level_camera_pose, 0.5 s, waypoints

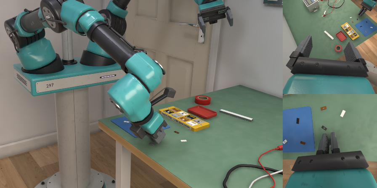R 59 419 820, 45 79 42, 66 1 -75, 10. L 291 143 1214, 12 52 -85, -96 27 3, 94. Camera 442, 1 34 94, 100 -3 0
R515605455545579542566501425010 L573536554512552415404527503094

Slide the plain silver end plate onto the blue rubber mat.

hold
